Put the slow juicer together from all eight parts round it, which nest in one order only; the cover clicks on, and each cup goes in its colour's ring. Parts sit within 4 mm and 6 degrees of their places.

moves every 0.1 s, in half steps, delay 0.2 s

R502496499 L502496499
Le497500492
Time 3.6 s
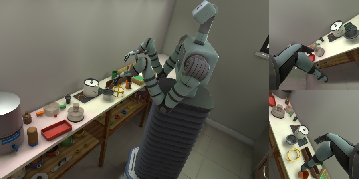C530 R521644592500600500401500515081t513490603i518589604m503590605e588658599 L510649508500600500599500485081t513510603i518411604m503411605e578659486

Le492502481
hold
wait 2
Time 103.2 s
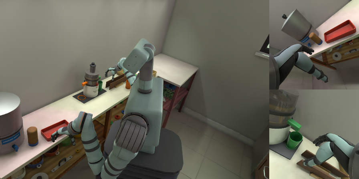C530 R486694613492599491423499564064t513501605i518578605m503578605e548689556 L448693423500600500599500485081t513510603i518411604m503411605e505707391

R594498535528492478500e550498489
R596504534528492478500e546502481
R594512535529490479500e544506475
R589518534528492480500
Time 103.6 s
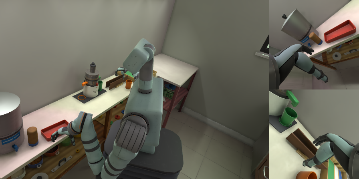C530 R507694622509599512419500559065t513501605i518578605m503578605e559687555 L448693423500600500599500485081t513510603i518411604m503411605e505707391

R571520525522496485500
R549518517511498491500
R526510507505498496500
R510502503
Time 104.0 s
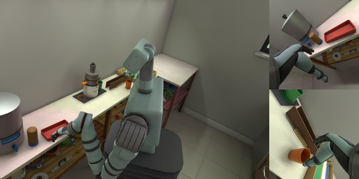C530 R525698630519593530416500555065t513501605i518578605m503578605e568688550 L448693423500600500599500485081t513510603i518411604m503411605e505707391

R503498500
hold
hold
R502506499
R502516499
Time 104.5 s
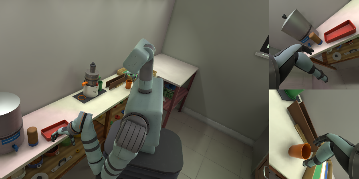C530 R527699631520593531416500554065t513501605i518578605m503578605e570689549 L448693423500600500599500485081t513510603i518411604m503411605e505707391

R502522499
R502526499
R502524499
R502518499e490510490
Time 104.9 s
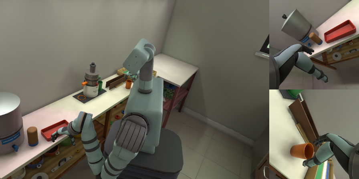C530 R527702631520593531416500554065t513501605i518578605m503578605e569690547 L448693423500600500599500485081t513510603i518411604m503411605e505707391

hold
R503500498
hold
Rt500505500i500495500m500495500
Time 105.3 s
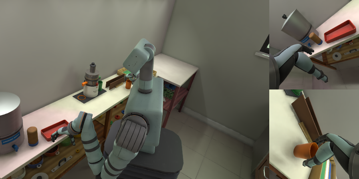C530 R527707631520593531416500554065t513501605i518578605m503578605e568692546 L448693423500600500599500485081t513510603i518411604m503411605e505707391

hold
Rt500505500m500495500
Rt500505500i500495500m500495500
Rt500505500m500495500
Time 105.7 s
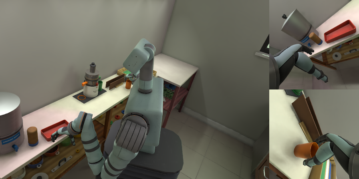C530 R527708631520593531416500554058t513504605i518574605m503575605e568692545 L448693423500600500599500485081t513510603i518411604m503411605e505707391

Ri500495500m500495500
R500496497t499500500i500495500m500495500
Rt500501500i500499500m500499500
Rt500506500i500498500
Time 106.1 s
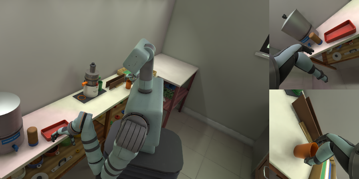C530 R527708631520593531416500554050t513508605i518570605m503570605e568692545 L448693423500600500599500485081t513510603i518411604m503411605e505707391

Rt501512499i499496499m500499499
R502492499t501513499i499494499m500497499
R502486499t501512499i499493499m500495499
R502478499i500492499
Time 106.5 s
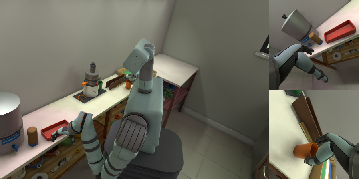C530 R527708631520593531416500554048t513509605i518569605m503569605e568692545 L448693423500600500599500485081t513510603i518411604m503411605e505707391

R502466499t500511499i500492500
R502462499
R503466498
R502474496
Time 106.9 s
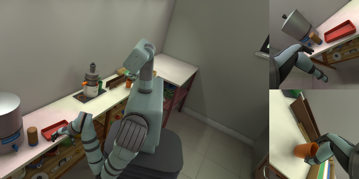C530 R527703631520593531416500554047t513509604i518569605m503569605e569690547 L448693423500600500599500485081t513510603i518411604m503411605e505707391

hold
hold
R502496499
hold
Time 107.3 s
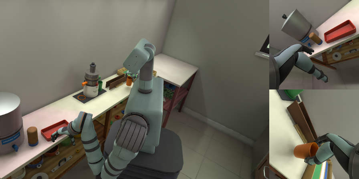C530 R527699631520593531416500554047t513509604i518569605m503569605e570688549 L448693423500600500599500485081t513510603i518411604m503411605e505707391

hold
R490490490
R477484477
R463482453500498500500e491514489
R454484429500496500500e491520479
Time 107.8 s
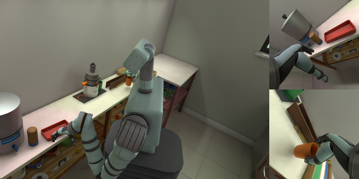C530 R526698630520593531416500554047t513509604i518569605m503569605e569688549 L448693423500600500599500485081t513510603i518411604m503411605e505707391

R455486411500492500500e499522470
R460490402500492500500e506522462
R465496398500492500500e506522459
R465500398498490501500e503522459
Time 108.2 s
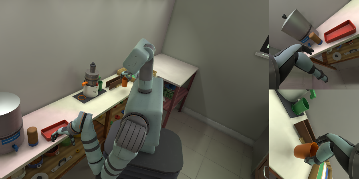C530 R516695614519593533414500551047t513509604i518569605m503569605e568692544 L448693423500600500599500485081t513510603i518411604m503411605e505707391

R460504402498490501500e496522463
R451508406498490501500e485522466
R441510409497490500500e472524471
R434510414497492500500e459524474
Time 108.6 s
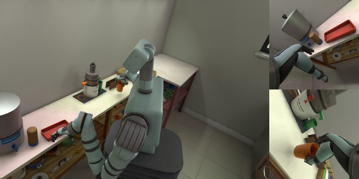C530 R507696592517592534411499545047t513509604i518569605m503569605e569697535 L448693423500600500599500485081t513510603i518411604m503411605e505707391

R429510421498492501500e450524476
R425508425500490500500
R423506426500490500500
R421504427498490501500
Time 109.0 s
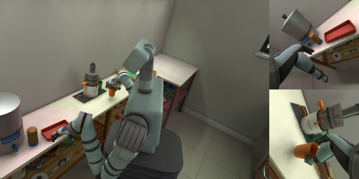C530 R492699574515593535408500539047t513509604i518569605m503569605e560702529 L448693423500600499599500485081t513510603i518411604m503411605e505707391

R420502428498490501500
R418498432498492501500
R413496442500492500500
R407494451500490500500e423496505
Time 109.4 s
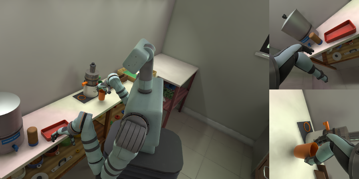C530 R474701559512593536405500533047t513509604i518569605m503569605e546706525 L448693423500600500599500485081t513510603i518411604m503411605e505707391

R404494469498490501500e425486521
R400496487498492501500e425482524
R404498505500492503500
R414498517500492503500
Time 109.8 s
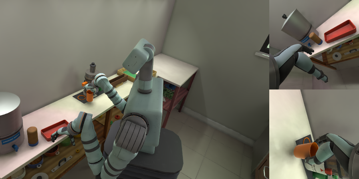C530 R455700550511593536404501527047t513509604i518569605m503569605e528706525 L448693423500600500599500485081t513510603i518411604m503411605e505707391

R439500520
R467500516
R487500510
R497500502
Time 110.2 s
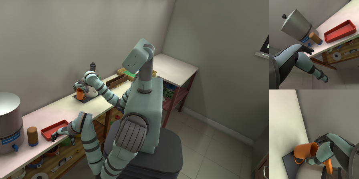C530 R436701553509593537403501523047t513509604i518569605m503569605e515701530 L448693423500600500599500485081t513510603i518411604m503411605e505707391

R500498500
hold
Rt499511499
hold
hold
